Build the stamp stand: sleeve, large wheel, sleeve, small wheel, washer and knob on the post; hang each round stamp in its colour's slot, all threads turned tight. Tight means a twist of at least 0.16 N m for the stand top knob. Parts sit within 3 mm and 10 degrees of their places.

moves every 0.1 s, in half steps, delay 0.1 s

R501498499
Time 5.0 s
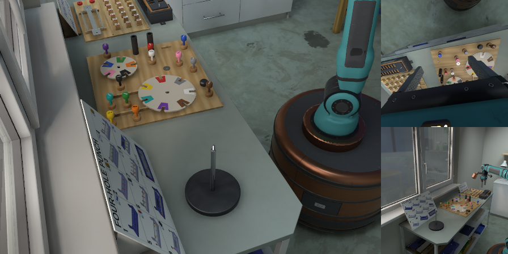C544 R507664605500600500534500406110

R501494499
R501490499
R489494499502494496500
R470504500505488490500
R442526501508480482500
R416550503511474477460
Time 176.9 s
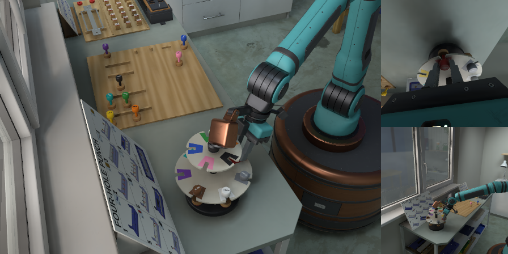C544 R528712436473595483554500416035

hold
R503494503
R504488504
R508474509
R515454516
R508442530500494500500
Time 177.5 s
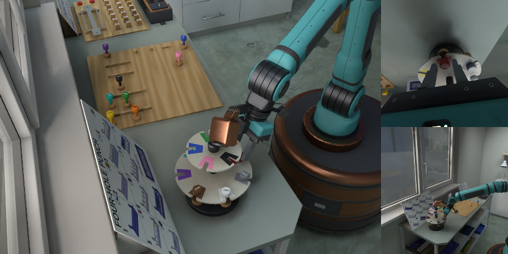C544 R529710437473595483554500416036

R489436548500486500500
R453444567500476500500
R412458582500464500500
R382472590500452500500
R362486592500444500500
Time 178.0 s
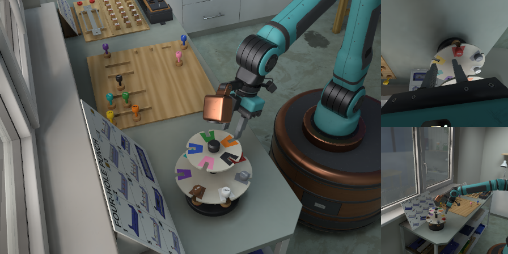C544 R521699448476595479566500425036

R355496590500438500500
R352504587500436500500
R353508584499434501500
R351510583499434501500
R350514581499434501500
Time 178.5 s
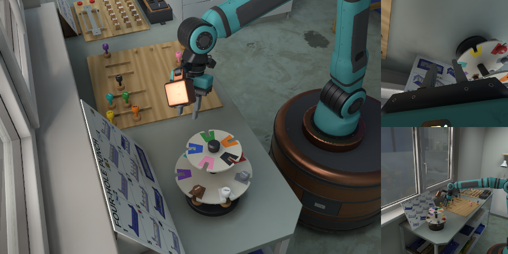C544 R490699466488595470592500461036

R350518581500434500500
R351520580500434500500
R351524580500434500500
R351526580500436500500
R350532579500440500500
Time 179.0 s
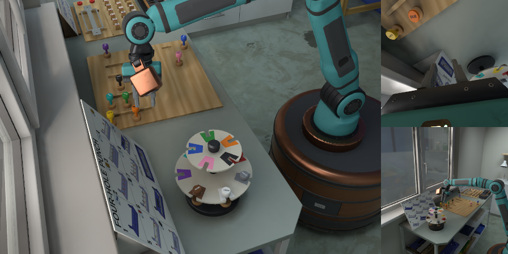C544 R458703482503594467600499508036

R359538573500450500500
R373542566501460501500
R404546552501474501500
R440546532501484501500
R471540515
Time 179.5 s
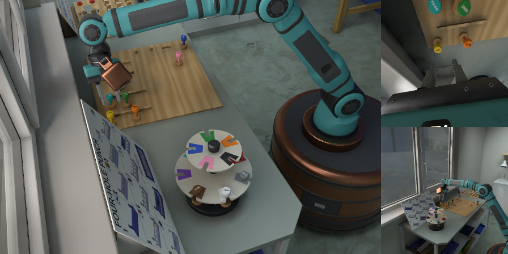C544 R431712495513594470592499539036

R490528504
R499514501
hold
hold
hold
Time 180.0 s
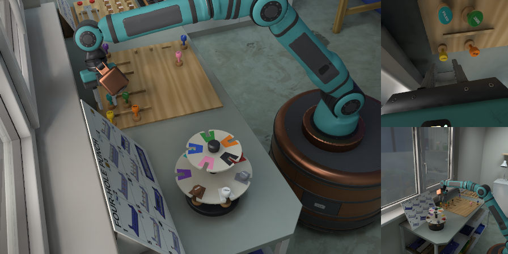C544 R429717497513595471591500541036

hold
hold
R503498497
R504498496
hold
R503496497
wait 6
R501502499
R501508499
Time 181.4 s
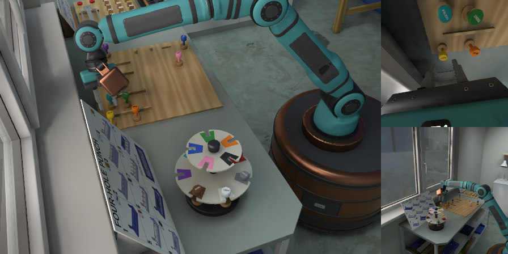C544 R429717496513595471591500541036

R503524497
R503536497
R501540499
R501534499
R501522499
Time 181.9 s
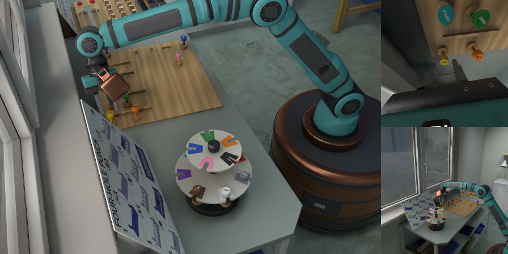C544 R429723496513595471591500541036

R501512499499500501463
hold
hold
hold
hold
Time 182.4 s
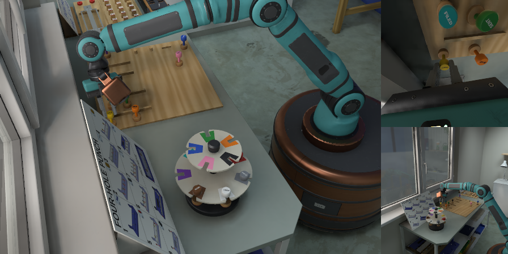C544 R429726496513594470591500541022

R503492500
R504482499
R520456493500502500500
R542432484500506500500
R580412469500512500500
R610404455500518500500
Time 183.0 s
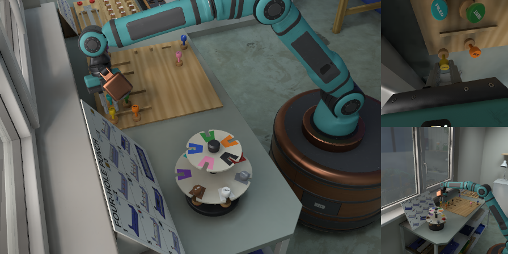C544 R433719494513594470592500539021

R636408445500522500500
R648418440500526500500
R656434434500528500500
R661450433500530500500
R664464431500530500500
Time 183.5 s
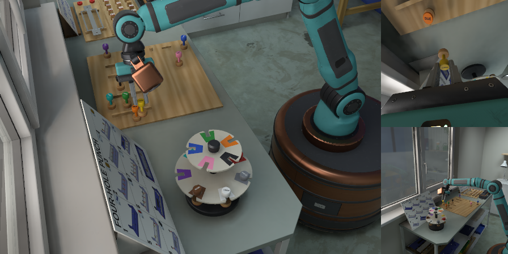C544 R461702483507595468598500522021

R664478428500530500500
R664494425499530499500
R661510422499530499500
R651528420499528499500
R637540422500524500500
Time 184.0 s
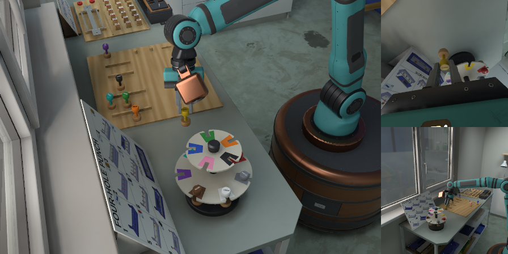C544 R495701467500595468600500500021

R607544433500518500500
R575540449
R544528468
R522516483497502500500
R510504493
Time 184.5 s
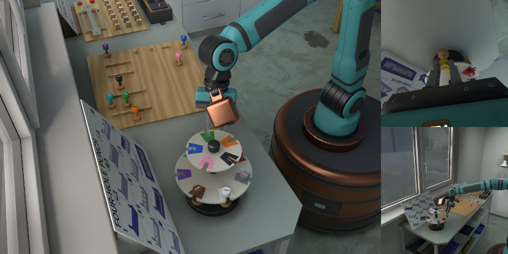C544 R513709456497595468599500490021

hold
R503498500500500500500
hold
hold
hold
R500496503
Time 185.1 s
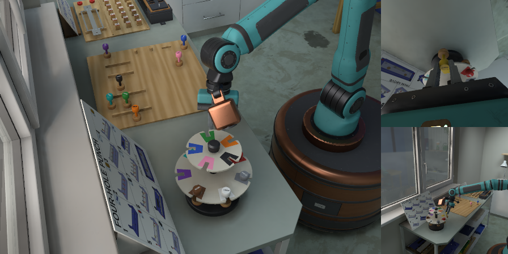C544 R514710455497595468599500489021

hold
R498496504
R498496504
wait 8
R504498502
hold
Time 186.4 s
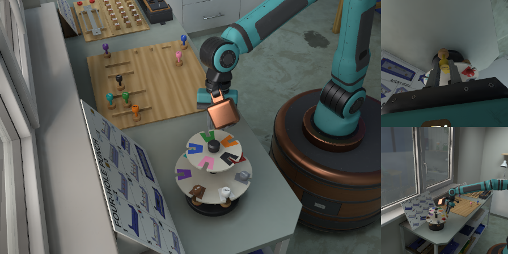C544 R514709455497595468599500489021

hold
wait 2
R500498497
R499500490
R498502474
R496504460
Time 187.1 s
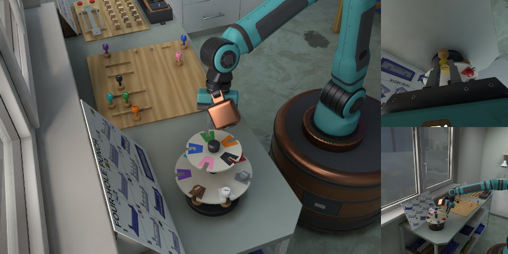C544 R514710455497595468599500489021

R497506452
R497506455
R497504470
R501502486
hold
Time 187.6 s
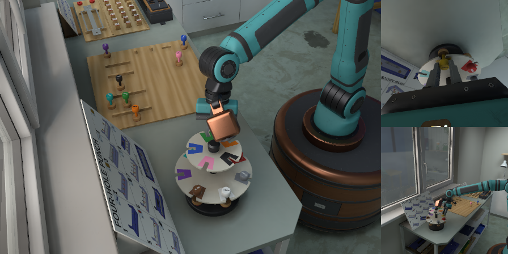C544 R513711446497595468599500489021

hold
hold
R501498501500500500515
hold
hold
